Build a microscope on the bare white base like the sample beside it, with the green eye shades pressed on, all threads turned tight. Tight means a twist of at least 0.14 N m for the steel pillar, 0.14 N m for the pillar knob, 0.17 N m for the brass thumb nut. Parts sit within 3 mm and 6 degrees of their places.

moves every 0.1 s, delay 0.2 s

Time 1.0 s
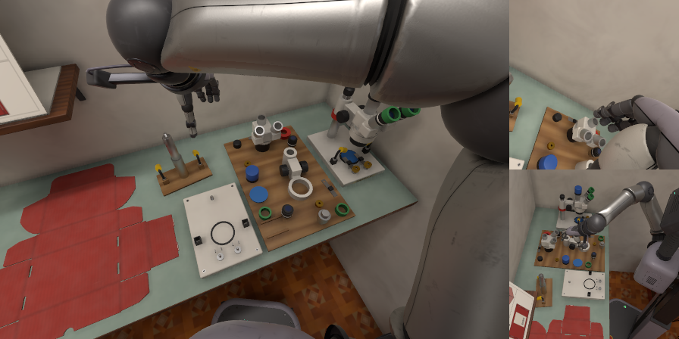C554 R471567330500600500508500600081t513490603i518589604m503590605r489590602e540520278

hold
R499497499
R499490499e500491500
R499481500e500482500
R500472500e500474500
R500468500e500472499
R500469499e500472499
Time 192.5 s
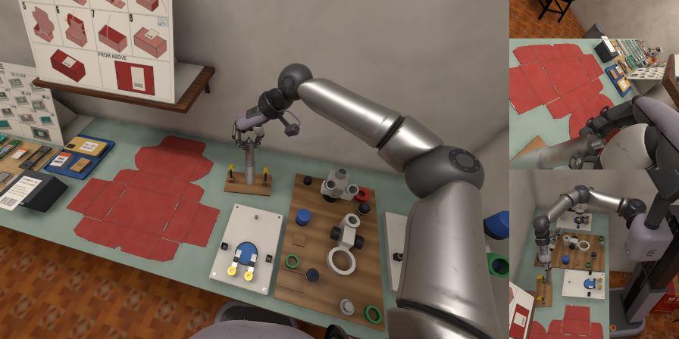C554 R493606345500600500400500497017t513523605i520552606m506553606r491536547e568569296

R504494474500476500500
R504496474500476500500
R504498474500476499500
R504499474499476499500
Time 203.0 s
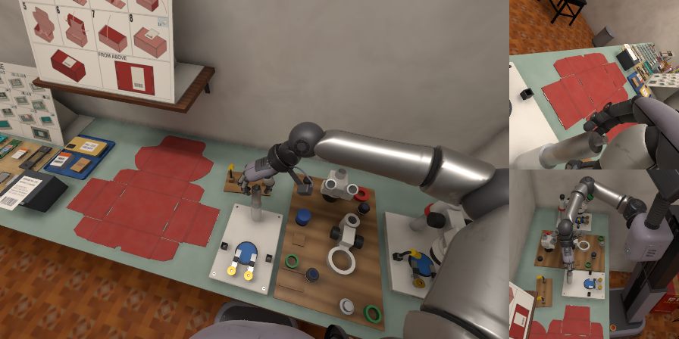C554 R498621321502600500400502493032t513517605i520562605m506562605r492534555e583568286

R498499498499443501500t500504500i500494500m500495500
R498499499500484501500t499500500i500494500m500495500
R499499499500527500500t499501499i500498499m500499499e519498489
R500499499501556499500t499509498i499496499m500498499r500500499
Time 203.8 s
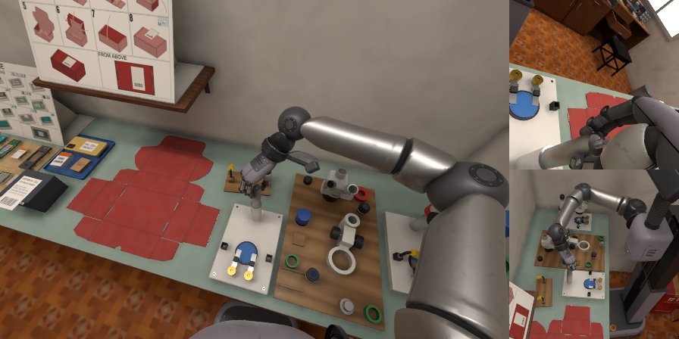C554 R498621320501600500404502471018t512524605i520554606m505556605r492534554e581569288

R498499500500554501500r500500498
R499499499500549501500r500500498
R499499499500548501500
R499499499500548501500t502515495i498491497m500492497r500500498
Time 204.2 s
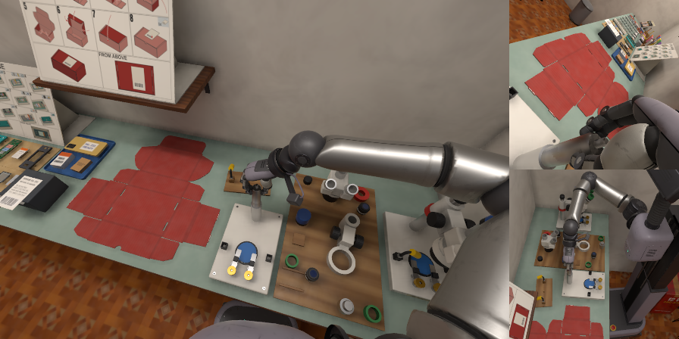C554 R498621320501600500408501540017t513524605i520553606m505555606r492534551e584555283

R500499500500551501500t503517494i498490496m500490496
R500499500500558501500r500501498e475499519
R499499500501565500500r500501498
R499499500501569500500t503516495m499490496
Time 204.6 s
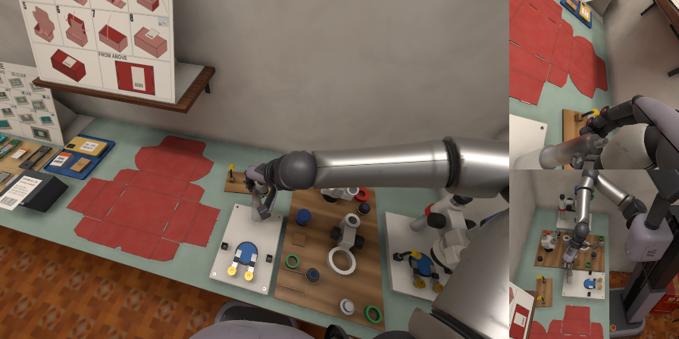C554 R498621320500600499444501583017t513525604i520554606m506556606r492534549e579551285

R500499499501553500500t502510497i499493498m499494498
R500499499501512500500t500502500i500499500m500499500r500500501e492502505
R500499499500470500500t500499500i500502500m501502500
R501499498500443500500t500498500i500503500m501503500
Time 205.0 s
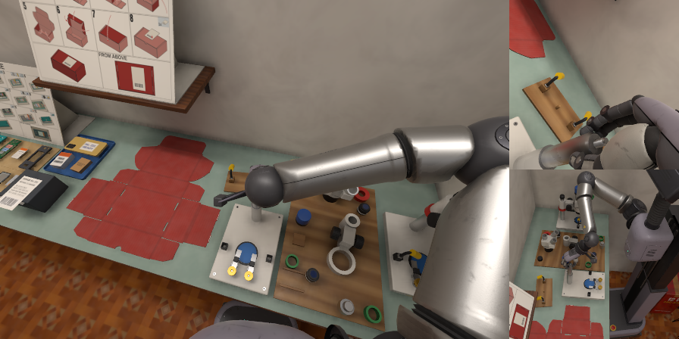C554 R498622320500600500509500600018t513524604i520554606m505555605r492535548e567550292

R501499498501436500500t499497500i500504500m500504500
R499499498501440500500t499495500i500506500m500506500r500499501
R498499499500447500500t499494500i499507500r500499504e511486484
R498498500500452501500r500499505e501479489
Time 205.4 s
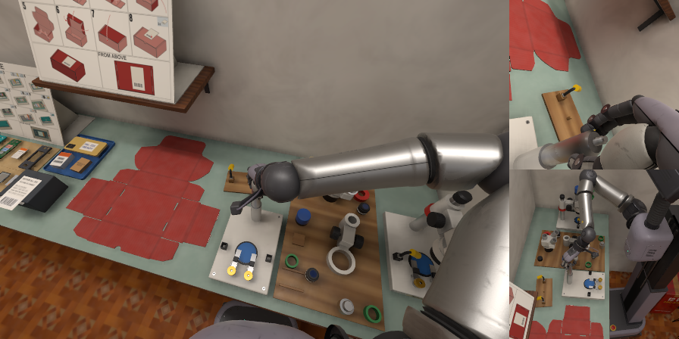C554 R498622320500600499452501588025t513521605i520558606m506559606r492535549e579551284

R499498502501456501500i500502500m500501500r500500505
R499498502502459501500t500499500i500499500r500500503
R499499502501459501500r500500502
R499499500500453501500
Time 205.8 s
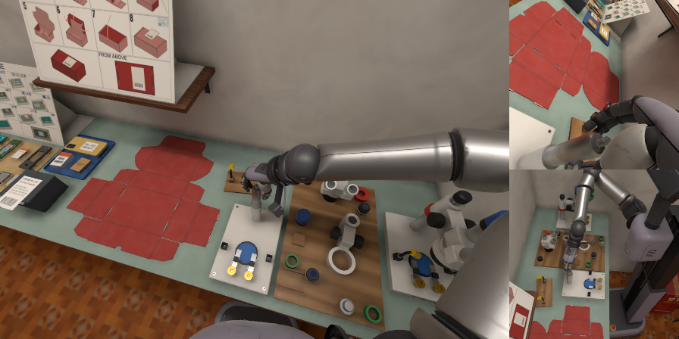C554 R498622320501600499413501548035t512516605i520564606m506563606r492534554e581548282

R499499499500445501500t500501500i500497500m499498500
R498499499500438501500t500505500i500493500m499494500e485538523
R498499499500433501500
R497499499500431501500t500505500i500493500m500494500
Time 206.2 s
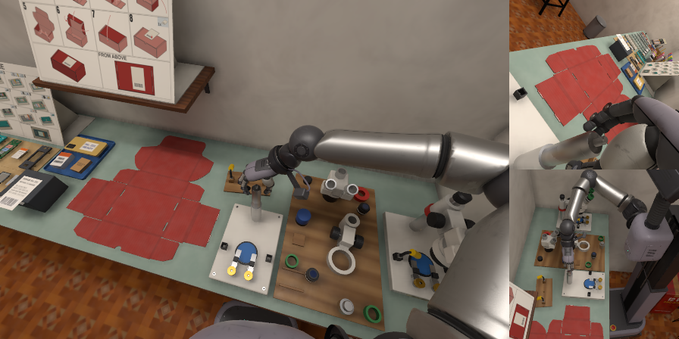C554 R498621320501600500400501495033t512516605i520561606m505562606r492534555e580561287

R498499499500430501500t500505500i500493500m500494500e455516529
R498499498500444501500t500505500i500498499m500494499
R499499498499466500500t500501500i500497499m500498499
Rt500507498i499494498m500497498
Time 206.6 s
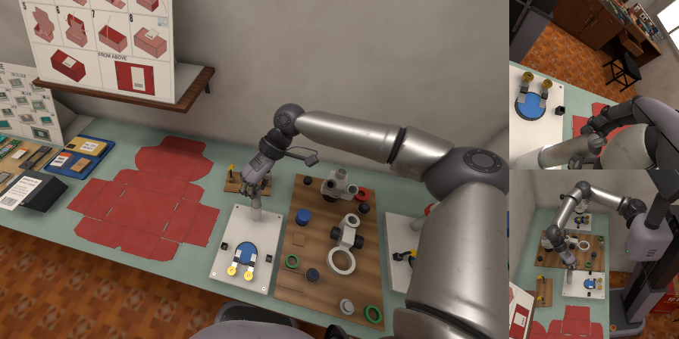C554 R498621320500600500434500425021t513521605i520555606m505555606r492534555e567567296

Rt500514496i499491498m500495498r500500498
Rt500519494i499490497m500493497
Rr500500497
R499499499501505500500t499513496i499493498m500495498
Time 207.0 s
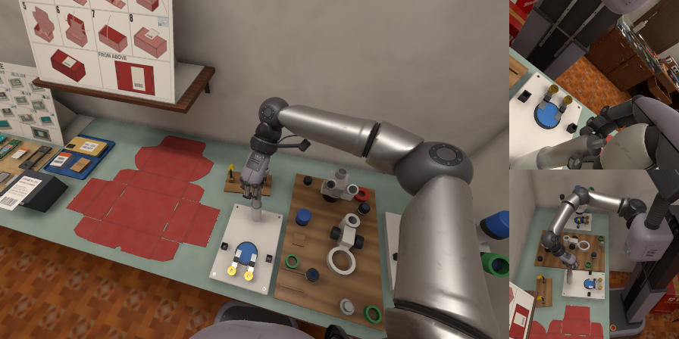C554 R498621320500600499450499413018t514522605i520553606m505554605r492534554e564568298

R499499499501525500500r500500498
R500499499501547500500r500500498
R500499499500562500500r500500498e543491474
R499499499500567500500
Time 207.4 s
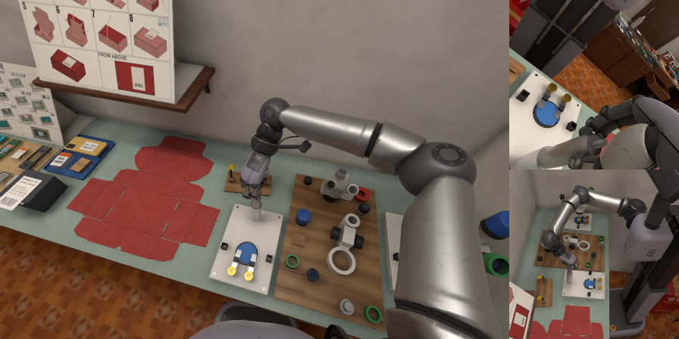C554 R498622320500600500438500422018t512522604i521552605m505554605r492534552e569566295

R499499500500567501500t504514496i498492498m500492498r500500498
R499499500500565501500t505517495i498491497m500491497r500500498
R499499500500556501500
R499499499500545501500i498490497r500501498
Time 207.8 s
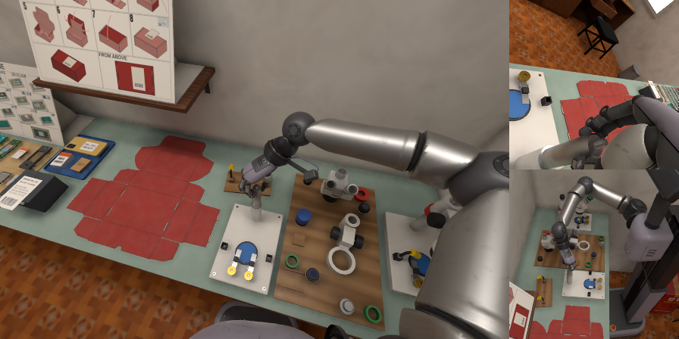C554 R498622320501600500401501487018t511523604i521552606m505555605r492534549e581559286

R499499499500537501500
R500499499500534500500e476450491
R500499499500533500500
R500500498500532500500t504518495r500501500
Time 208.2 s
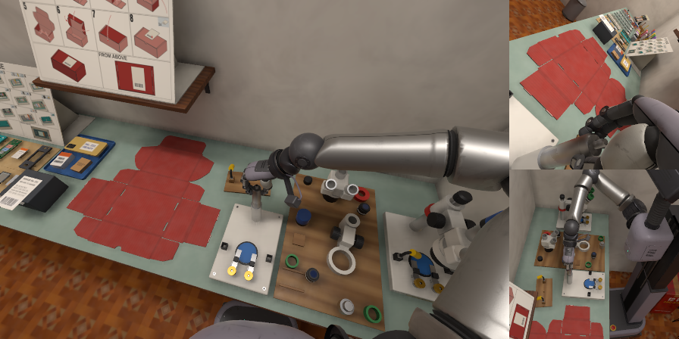C554 R498622320500600500408500540018t512523604i521552606m506554605r492535547e577543282

R500500498500531500500
R500499499500532500500
R500499499500536500500
R500499499500547500500
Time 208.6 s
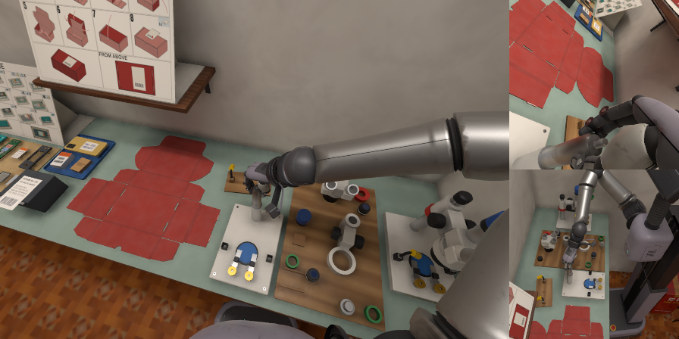C554 R498622320500600500429500570017t512524604i521552606m506555605r492536547e573537281

R499500499500559500500
R499500499501567500500
R499499499501556499500t503511497i498493498m499493498
R500499499501516499500t501503500i500498500m500498500
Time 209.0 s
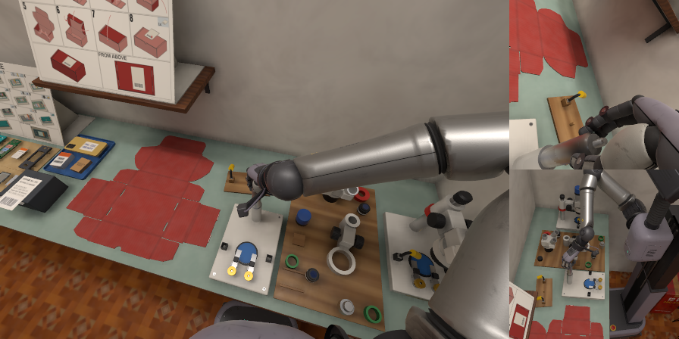C554 R498622320500600499477501597017t512524604i521553606m506555605r492536547e565538287

R500499498500474499500t500499500i500501500m500501500
R501500498500445500500t500498500i500503500m501503500
R500500498500438500500t500497500i500504500m500504500
R500499498500447500500t500495499i500506499m500505499r500500501
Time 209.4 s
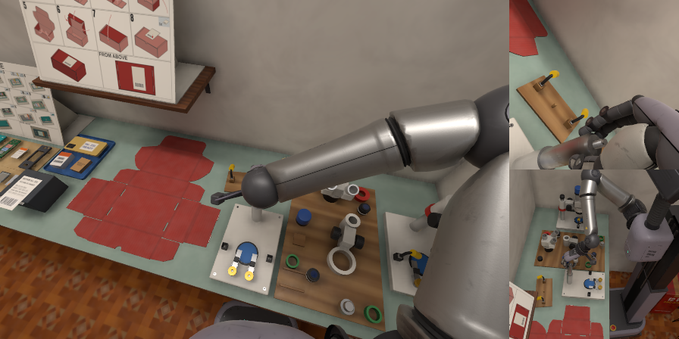C554 R498622320500600500490500599020t513522605i521554606m505556606r492536547e566538286

R498499499500459500500t500495500i499509499m500507500r500499504
R498499499500467500500m500505500r500498505e498486490
R498500499500470500500i499503500m500502500r500498505
R499499500500472501500i500499500r500499504
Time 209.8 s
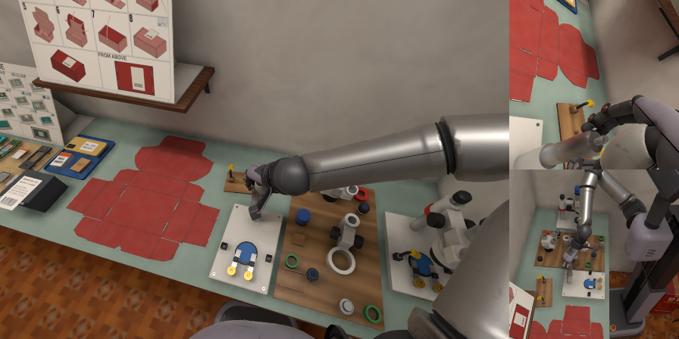C554 R498622320501600499435501576032t513517604i521562606m506562606r492535549e572536281

R498498502501474501500i500498500r500500503e500499500
R498498502502475501500m500499500
R499499501501476501500
R501500499500476500500r500500501
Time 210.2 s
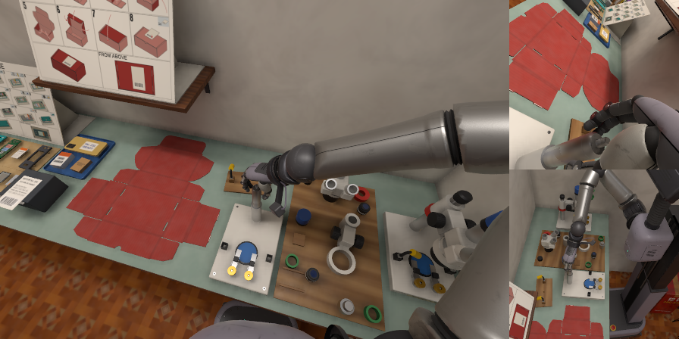C554 R498621320500600500414501552035t512516605i520563606m506563605r492534554e572535281

R501499499500476500500
R499499499500469500500
R499500500500457500500
R499500500500452500500
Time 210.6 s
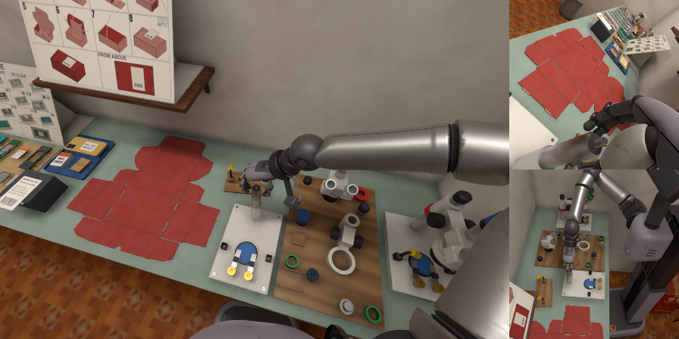C554 R498621320500600500403500526034t512516605i520563605m506562605r492534555e580549283

R499500499500464501500e489508512
R498499499e483481506
Re480464501
Re479461498
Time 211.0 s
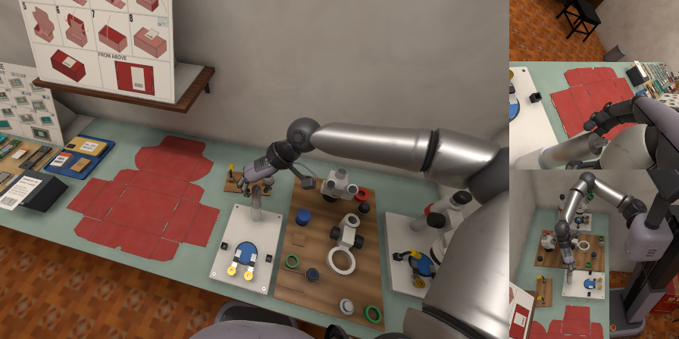C554 R498622320500600499402500480034t512516605i520563605m506562605r492534556e577555287

Re477463497
Re475465497
Re473468497
Re472470496
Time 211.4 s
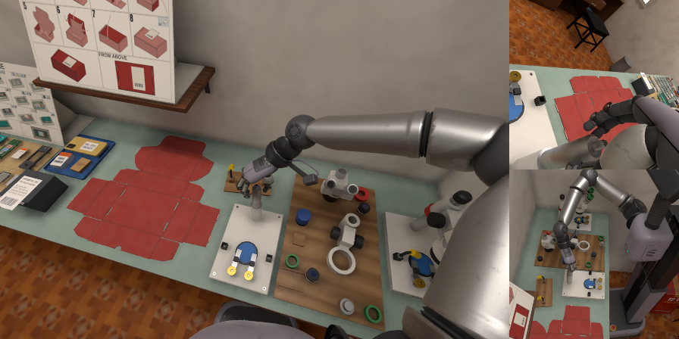C554 R498621320500600500403499477034t512516605i520563605m506562605r492534556e570543287

Re470472496
Re468474495
Re466476495
R499499500500490500500t500506500i500494500m500495500e468485500
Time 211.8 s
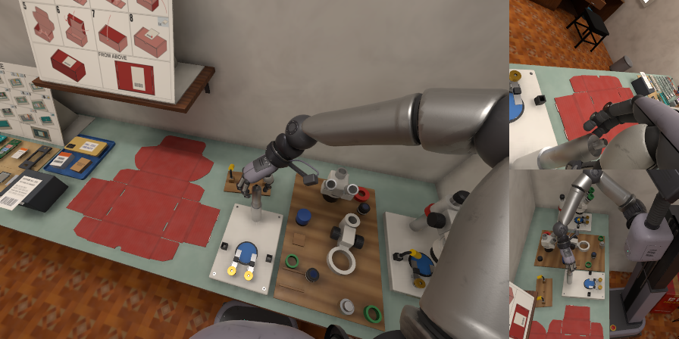C554 R498622320500600500403500477034t512516605i520563605m506562605r492534556e560533286

R499499500500468500500
R499499500500448500500i500494500m500494500
R500500500500436500500t500505500i500494500m500494500e470523523
R500500500500453500500t500500499i500494500m500494500
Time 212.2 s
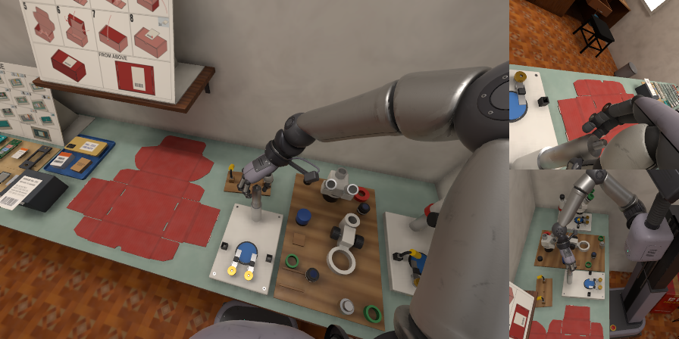C554 R498621320500600500409500458025t513520605i520558606m506558605r492534556e550532288

R499500499500494500500t500499500i500494500m500497500
R499500498500535500500t500504499i499498499m500498499
R500500499500559500500t500512497i499496498m500497498r500500499
R500499499500567500500t502519495i499495498m499494497r500500497
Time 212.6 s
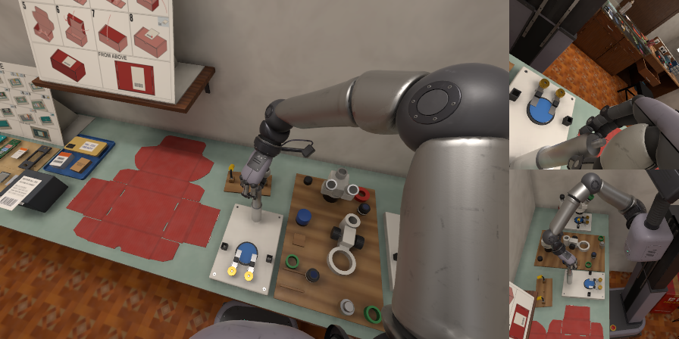C554 R498622320500600500432500426021t513520605i521553606m506554606r492534556e548534290

R499499500500569500500t503520494i499493498m499492497e518474472
R499499499500570500500t504518495
R499499499500570500500r500500498
R499499499500570500500r500500498
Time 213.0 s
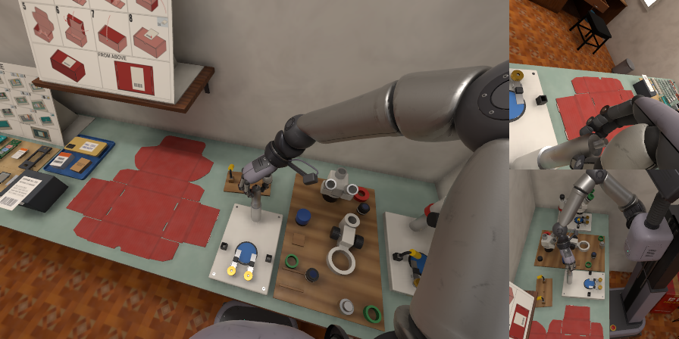C554 R497622320500600500400500495018t512523604i520553605m505554605r492534553e554526281

R499499499500569499500r500500498
R500499499500569499500e488492496
R500499499500569499500r500500498
R500499499500569500500
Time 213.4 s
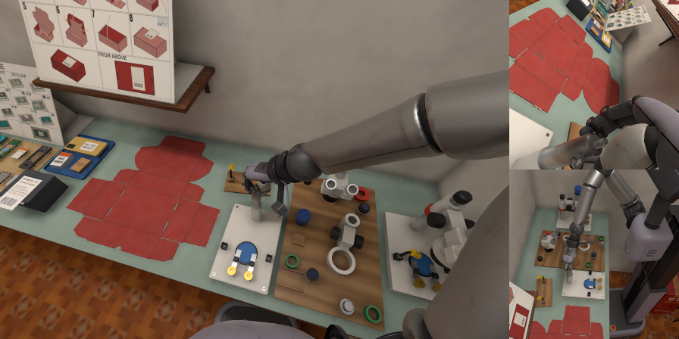C554 R497622320500600500428500570018t512523604i520553605m505554605r492534551e554521277

R499499499500570500500i498491497m500491496r500500498
R499499498500559499500
R499499498500538499500
Rr500501499
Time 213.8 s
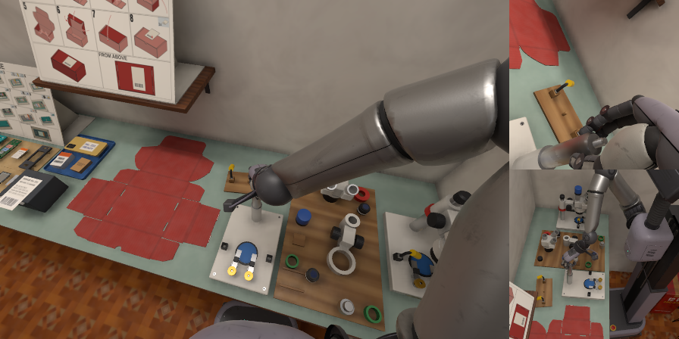C554 R498622320499600499502501600018t513524604i520553605m505554605r492534549e540520278

hold
hold
hold
R499499499500477500500t501513496i499492497m500493497r500501499
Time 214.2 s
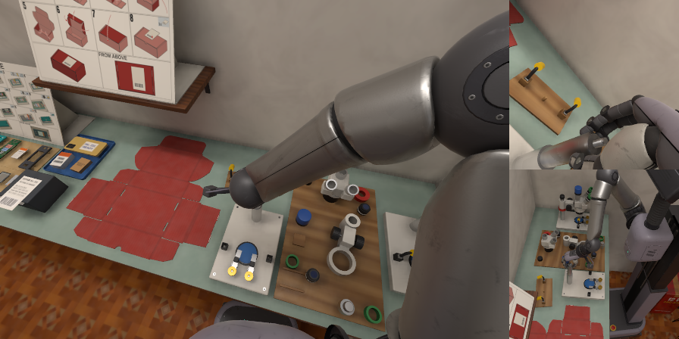C554 R498622320500600500525500597018t513524604i520554606m505554605r492535548e536520278

R499499499500454500500t500505499i500497499m500497499r500501500
R500499498500436500500t500499500i500501500m500501500r500499500
R500499498500431500500t500498500i500502500m500502500r500499501
R499499498500430500500t500497500i500503500m500503500
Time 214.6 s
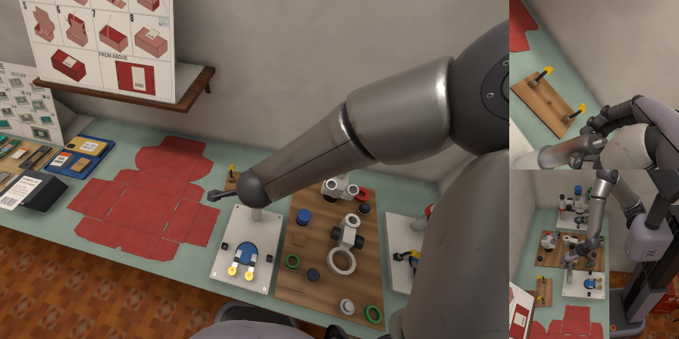C554 R498622321500600500495500600019t513523605i520554605m505554605r492535547e545520277

R499499498500430500500t499496500i500504500m500504500
R500499499500430500500t499494500i500507500m500507500r500500503
R500500499500430500500t499496500m500505500r500499505e503513513
R501500499500431500500
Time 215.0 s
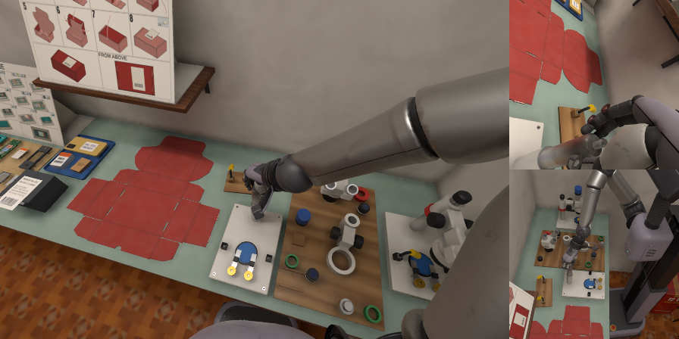C554 R497622320500600500423500564026t513519605i520558605m505559606r492534548e554522277

R501500499499431500500t500507500i500495500m500495500r500500505e490520524
R501500498499431500500t500507500i500495500
R500500498499430500500i500495500m500494500
R499500498499430500500t500505500i500494500m500494500e473526526
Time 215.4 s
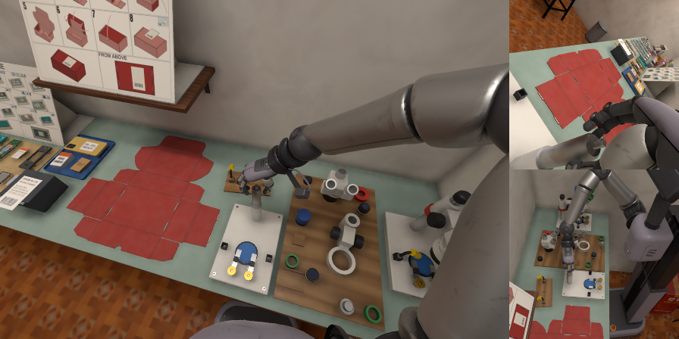C554 R498622321500600501400500498032t513517605i520562605m505562606r492534553e554526282

R499499499499438500500t499500500m500494500
R499499499499476500500i500494500m500499500
R499499498500520500500t499505499i499498500m500498499
R500499498500553500500t501513497i499496499m500496498r500500499
